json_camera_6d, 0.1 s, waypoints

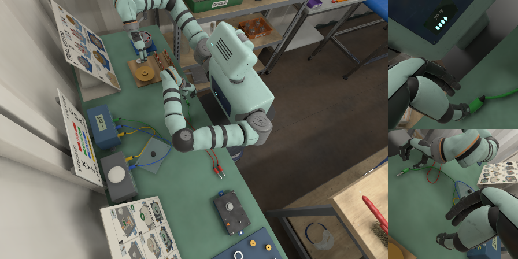R -240 -335 867, -11 43 90, 43 83 -35, 23, tips 13 22 104, 18 57 105, 3 57 105. L -30 -168 974, -11 44 89, -89 36 -28, 23, tips 13 -21 104, 18 -57 105, 3 -58 105. Base. Camera 859, 10 -43 -90
{"right": {"position": [-0.240, -0.335, 0.867], "rotation": [0.899, -0.343, 0.274, 0.425, 0.834, -0.351], "gripper": 0.023, "thumb": [0.013, 0.022, 0.104], "index": [0.018, 0.057, 0.105], "middle": [0.003, 0.057, 0.105]}, "left": {"position": [-0.030, -0.168, 0.974], "rotation": [0.446, 0.824, -0.349, -0.888, 0.361, -0.283], "gripper": 0.023, "thumb": [0.013, -0.021, 0.104], "index": [0.018, -0.057, 0.105], "middle": [0.003, -0.058, 0.105]}, "base": [0.000, 0.000, 0.000]}

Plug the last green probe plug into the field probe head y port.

{"right": {"position": [-0.240, -0.335, 0.867], "rotation": [0.898, -0.340, 0.280, 0.425, 0.835, -0.350], "gripper": 0.023, "thumb": [0.013, 0.021, 0.104], "index": [0.018, 0.057, 0.105], "middle": [0.003, 0.058, 0.105]}, "left": {"position": [-0.032, -0.169, 0.975], "rotation": [0.459, 0.819, -0.344, -0.882, 0.372, -0.290], "gripper": 0.024, "thumb": [0.013, -0.022, 0.104], "index": [0.018, -0.058, 0.105], "middle": [0.003, -0.057, 0.105]}, "base": [0.000, 0.000, 0.000]}
